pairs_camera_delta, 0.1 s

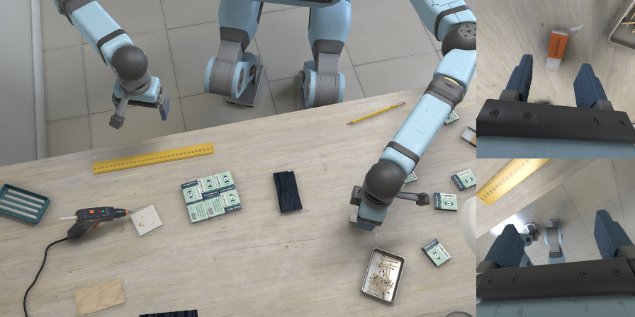R -226 -120 1252, 1 46 89, -99 -14 9, 94. L 296 124 1202, 1 46 89, -26 86 -44, 56. Camera 1938, -1 -46 -89

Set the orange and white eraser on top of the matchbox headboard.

R: position x=+0 y=+0 z=+0 | L: position x=+1 y=+10 z=+17 rotation rx=+0.1 ry=+0.0 rz=+0.0 grip=-18
